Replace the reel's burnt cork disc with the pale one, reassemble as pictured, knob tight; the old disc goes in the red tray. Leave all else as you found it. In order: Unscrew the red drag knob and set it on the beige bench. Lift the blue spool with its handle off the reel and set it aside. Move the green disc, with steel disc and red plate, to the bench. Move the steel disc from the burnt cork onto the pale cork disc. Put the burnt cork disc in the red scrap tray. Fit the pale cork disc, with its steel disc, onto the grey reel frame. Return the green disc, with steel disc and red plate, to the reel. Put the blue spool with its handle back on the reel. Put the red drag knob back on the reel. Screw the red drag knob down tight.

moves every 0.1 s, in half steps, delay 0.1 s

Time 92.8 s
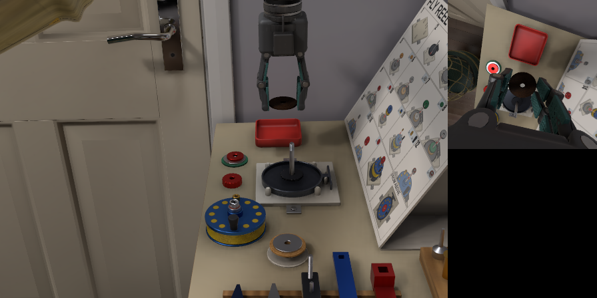C529 R520607493499600500600501493049e474519386

R498542563
R499562542
R501560522
R502544507
R501522498
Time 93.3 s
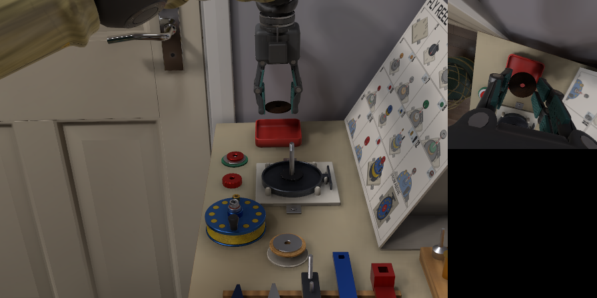C529 R519619508500600500600500493049e470531402

hold
hold
hold
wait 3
R497516501
R497532501500498500500
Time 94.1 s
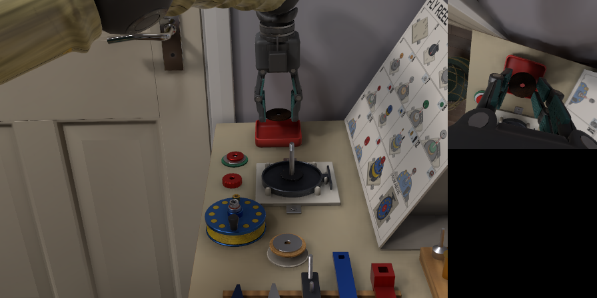C529 R519621508500600500600500493049e471532402

R499542502e508530503
R499540502
R500532500
R498520499
R498508499
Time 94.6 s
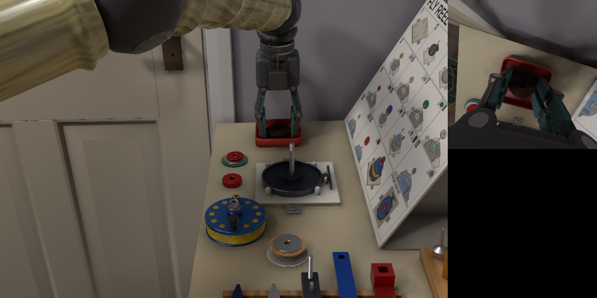C529 R519631508500600500600500494049e472538403

R500502500
hold
hold
R499500502500500500510
R500500500500500500504
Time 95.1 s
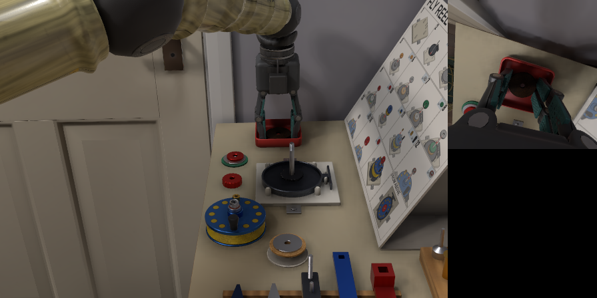C529 R519632508500600500600500494049e472538403

hold
R500498500
hold
hold
R498496499
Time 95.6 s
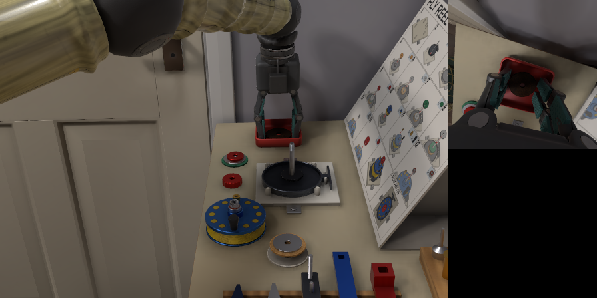C529 R519632508500600500600500494053e472538403

R498478499
R500458500
R501434498
R498420493e497458484
R499422472
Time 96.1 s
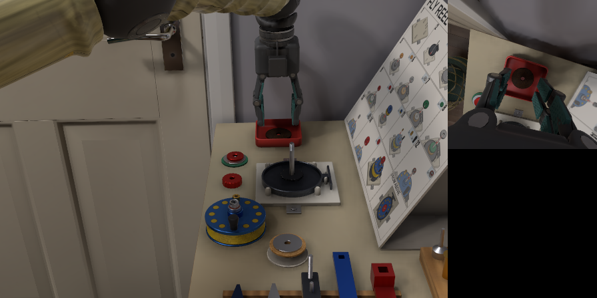C529 R519621508500600500600500494053e471533402

R498438449500500500507
R498460425
R495484410e523456413
R495496397e523460400
R495500391e518462396
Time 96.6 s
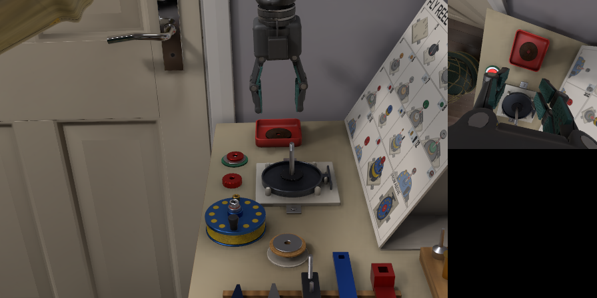C529 R518610490501600500600499494060e474518385

R495500389e514466397
R495500389e509468398
R495502384e507472399
R494500386e502474399
R493502388e500480401
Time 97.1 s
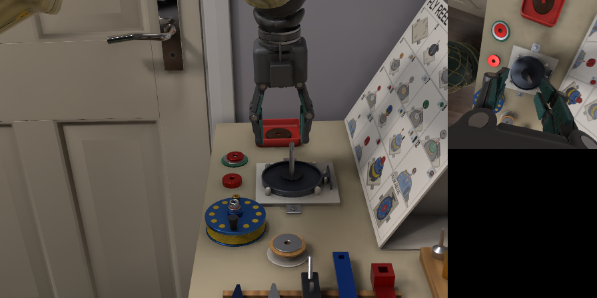C529 R517610460501600501600499494060e477508357

R496500387e494482399
R495502389e491484402
R495502389e488488403
R495506397e488492411
R496518410497502501500e489500427
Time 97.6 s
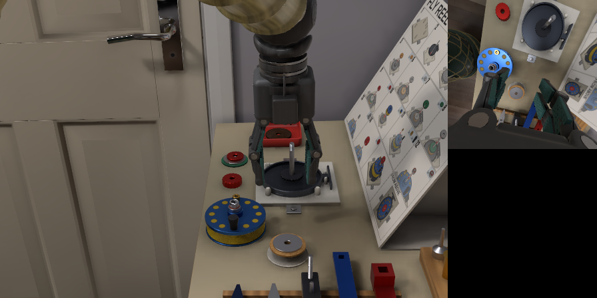C529 R515610430501600501600499494060e475503329

R497542434e500514451
R498564457
R499562478
R500544494
R500522500500500500500
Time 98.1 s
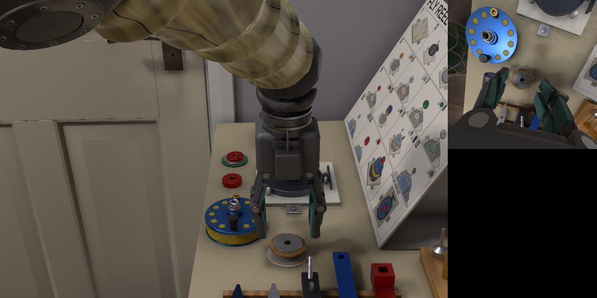C529 R515622416500600500600500493060e475507318

R499508502
hold
hold
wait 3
R499512502
R499524502
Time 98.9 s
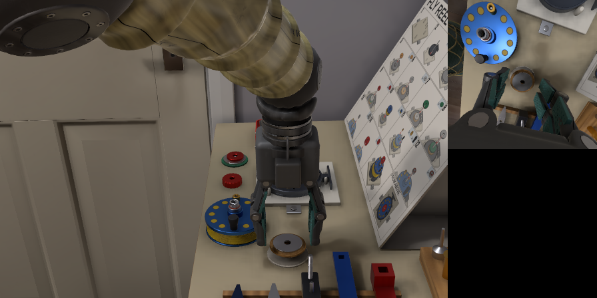C529 R515624416500600500600500493060e476508318

R500526500e508516503
R500518500
R500510500
hold
hold
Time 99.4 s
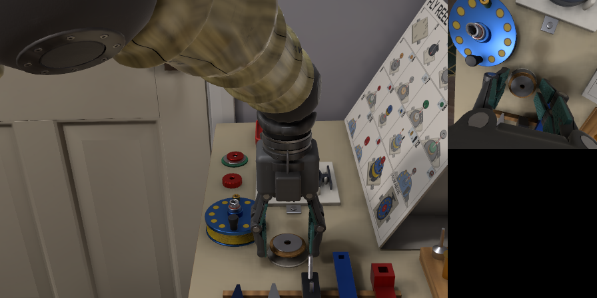C529 R515630417500600500600500493060e477511320

R498500499500500500484
hold
R500498500
hold
hold
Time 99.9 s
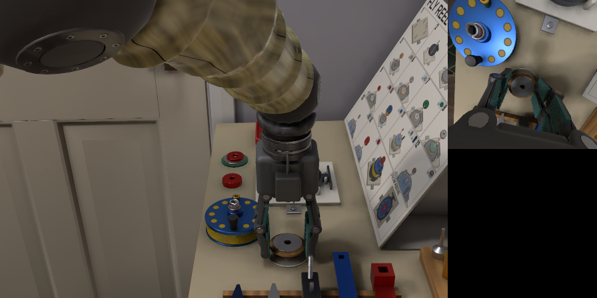C529 R515630417500600500600500493050e477510320

R499500502500500500492
hold
hold
hold
R498480499
R500458500
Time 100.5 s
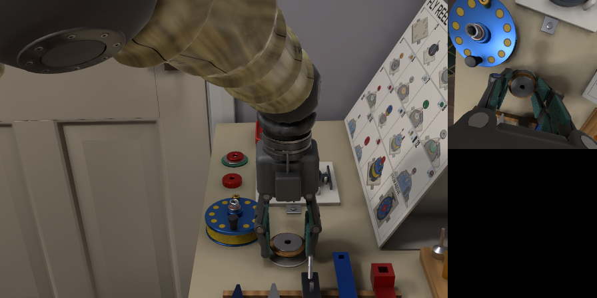C529 R515630417500600500600500493049e477510320

R499436502e485474487
R500424506e483472488
R502430524e487474506
R506444544e496482530
R509468568e506494557
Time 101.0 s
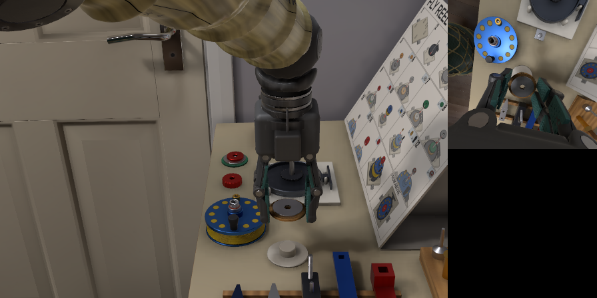C529 R515613419500600500600500493049e474504318

R512488584e513504574
R512498595e516512585
R513500599e514516589
R512500603e511520592
R512500601e507520591
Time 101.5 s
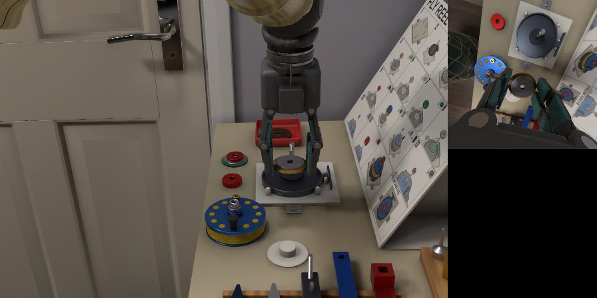C529 R518609441499600499600501493049e477505338

R511500586e504520577
R509500568
R507506542
R503514522
R501512509
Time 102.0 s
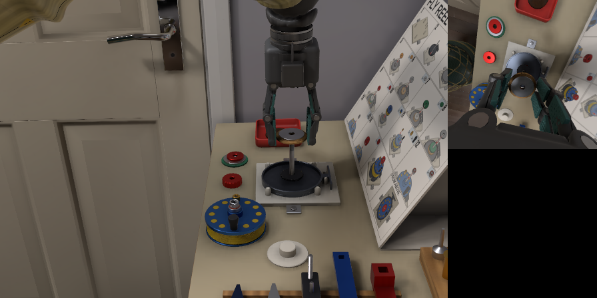C529 R521610462500600500600500493049e478510358

hold
hold
hold
R500504500
R501512498
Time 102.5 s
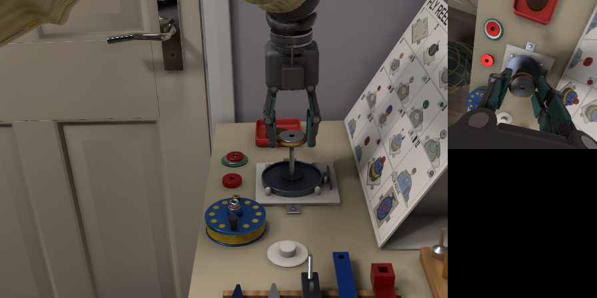C529 R521611463500600500600500493049e478511359

R500518500
R500522500
R498532499
R498544499e511524506
R500548500e511528504
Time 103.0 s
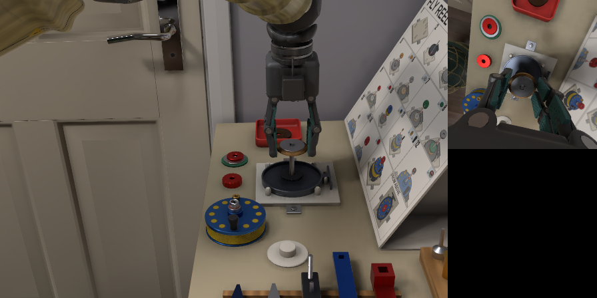C529 R521617463500600500600500493049e479513360

R500548500
R500536500
R500524500
R500510500
hold
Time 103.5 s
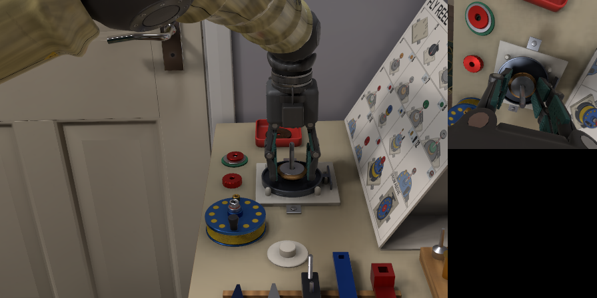C529 R521628463500600500600500493049e481519362

hold
R500498500500500500510
R500500500500500500508
hold
hold
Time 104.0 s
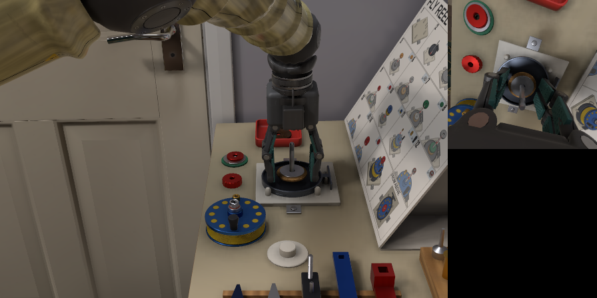C529 R521628463500600500600500493059e481519361

hold
hold
R500494500
R498476499
R498456499
R499434502e491472489
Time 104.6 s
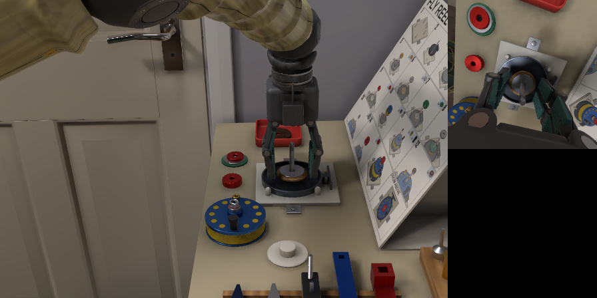C529 R521625463500600500600500493057e480518361

R497424503e489468488
R488432511e486468497
R475450523e486474510
R459476539e487482527
R446492554e487488540
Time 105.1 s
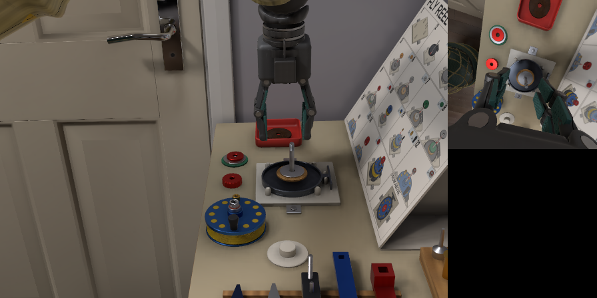C529 R518608467500600500600500493057e477510360

R434500564e485492550
R430502569e483492556
R435518562e488502555
R447538552e492514548
R466564533e502528539
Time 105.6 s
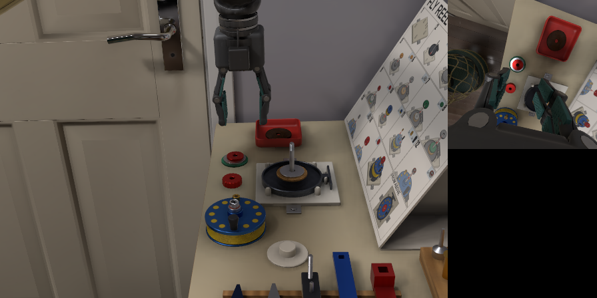C529 R500611483500600500600500493057e473508373

R484576516e508536526
R494566504e509532516
R497546501e508524509
R498522499
hold
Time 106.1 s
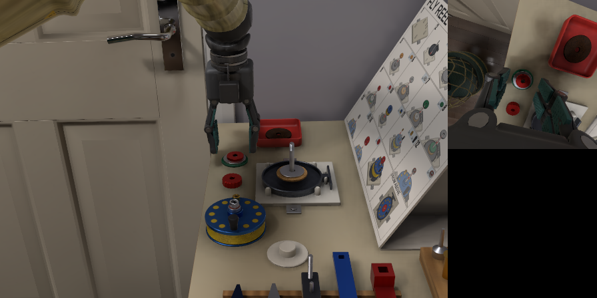C529 R497627487500600500600500493057e475515381

hold
hold
R500500500
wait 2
R500516500
R502530501
R502532501
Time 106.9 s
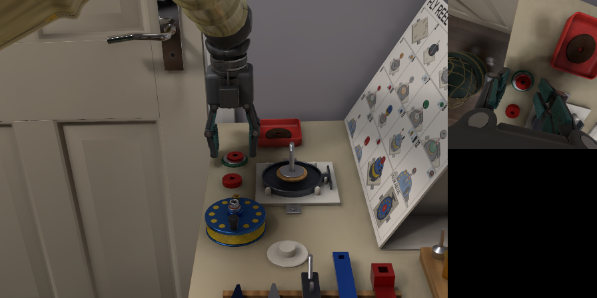C529 R497629487500600500600500493057e475516381

R500524500
R500512500
hold
R502502501500500500486
hold
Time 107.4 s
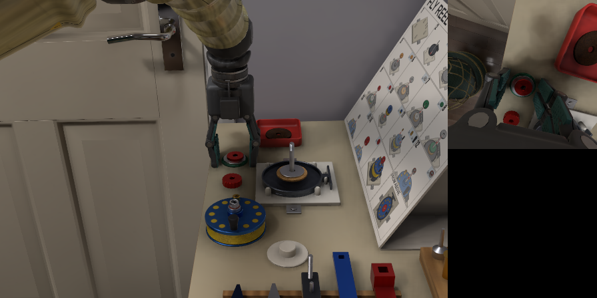C529 R497633487500600500600500493057e475519383

hold
R500504500500500500493
hold
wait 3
R500484500
R500460500e498484489
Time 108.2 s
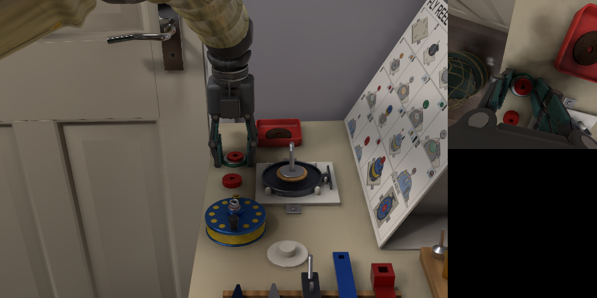C529 R497633487500600500600500493047e475519383

R500430500e493468483
R501414498e487458481
R510414491500500500500e489458475
R520428479e496468469
R538452462e503482459
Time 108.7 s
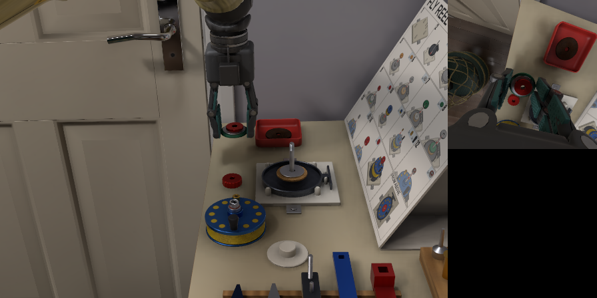C529 R498616486500600500600500493047e473510378

R553478448e512498453
R568492436e516504446
R572498429e517508444
R563500437e514510452
R553502450e510508463
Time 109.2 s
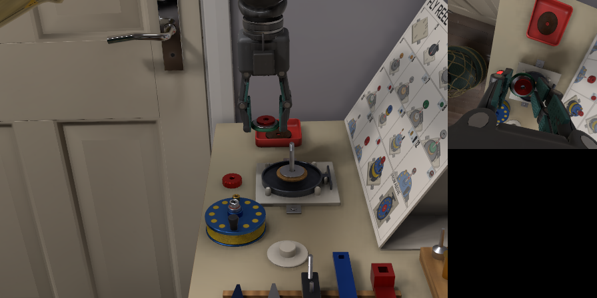C529 R513609471499600500600501494047e476509364

R534508469e507508479
R516512482e506508489
R506508494
R503502499
hold
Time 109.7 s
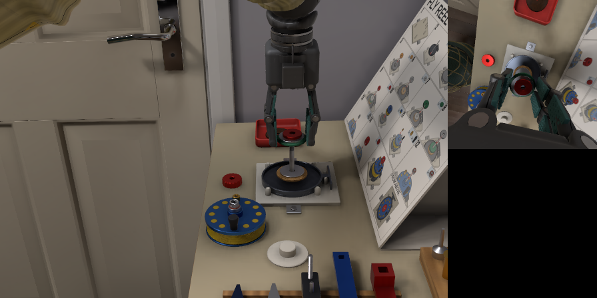C529 R521611463500600500600500494047e478511359

hold
R498506499
R498512499
R497516501
R499518502
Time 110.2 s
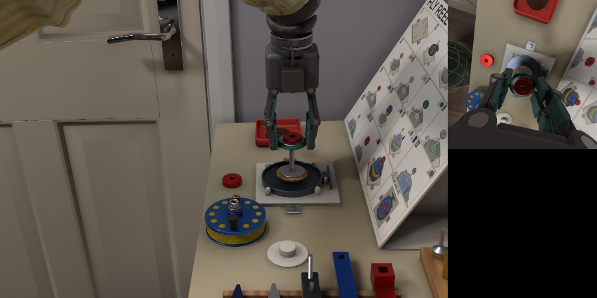C529 R521613463500600500600500493047e478512359

R500526500
R500534500
R498542499
R498544499e509524505
R500534500e508522503
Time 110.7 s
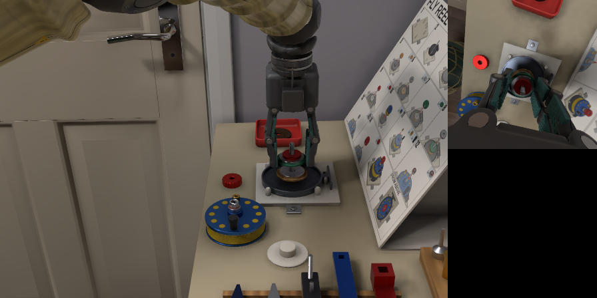C529 R521622463500600500600500493047e479515361

R500522500e506514502
R498510499
hold
hold
R500500500500500500510
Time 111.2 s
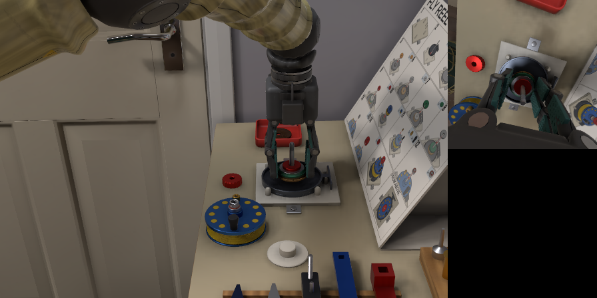C529 R521626463500600500600500493047e481518361

R500500500500500500508
hold
hold
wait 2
R497496501
R497480501
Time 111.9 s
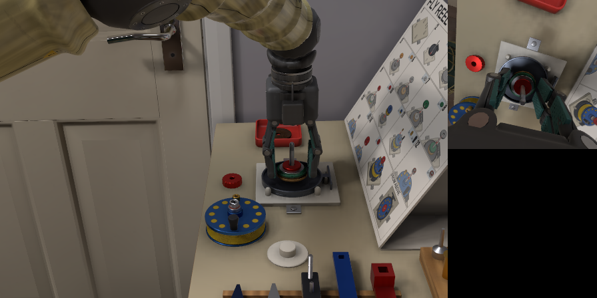C529 R521626463500600500600500493055e481518361

R500462500
R500444500
R497434497e490470486
R491438489e489468477
R480456477500500500479e489470469
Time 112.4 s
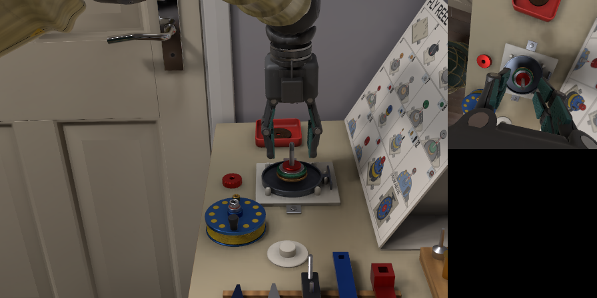C529 R521614463500600500600500493055e479512359

R468474462e491470457
R458490450
R448498434
R440500427e486468428
R440500427e486472430
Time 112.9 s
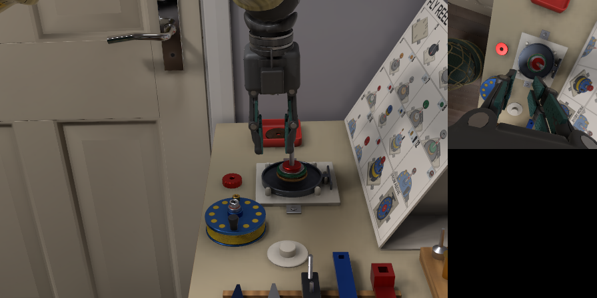C529 R511608452501600500600499493034e475503346

R446504433e485478438
R455520447e490490454
R467534459e499502470
R480538477
R492534491
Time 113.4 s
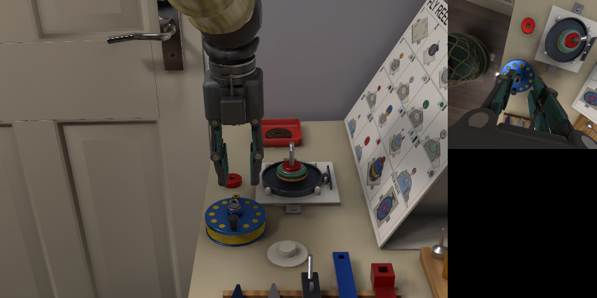C529 R498612435501600501600499493034e472498331

R498520499
hold
hold
hold
hold
